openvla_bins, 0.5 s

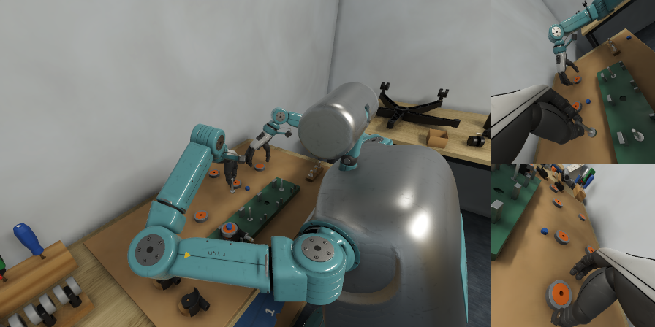R 60 -9 1116, 4 85 53, -93 22 -29, 68, tips 15 5 125, 21 88 126, 4 89 125. L -49 52 799, 4 85 53, -21 52 -83, 0, tips 15 -40 124, 22 -57 126, 4 -52 125. Base. Camera 630, -4 -85 -53

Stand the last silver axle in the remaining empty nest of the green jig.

128 128 128 128 128 128 182 128 128 128 128 128 128 128 128 128 207 145 167 128 129 129 1 128 128 128 128 128 128 128 128 128 128 128 128
